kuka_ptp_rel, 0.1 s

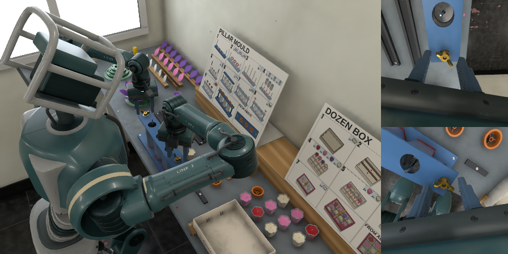R joints 103 13 -99 112 -81 79 -126, 333 19 145, 0 1 -100, 69 -73 -1, 46. L joints 121 76 -121 131 -86 84 127, 333 300 145, 1 0 -100, -96 27 -1, 46. Torso joints 366. Base. Camera -9 -725 992, 35 66 -66, 88 -48 -1

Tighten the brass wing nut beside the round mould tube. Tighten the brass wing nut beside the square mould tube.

R: PTP_REL {A1 -0.21, A2 0.54, A3 0.24, A4 0.46, A5 -0.14, A6 -0.21, A7 -2.00}
L: PTP_REL {A1 -0.11, A2 0.25, A3 0.27, A4 -0.13, A5 0.33, A6 -0.06, A7 1.72}
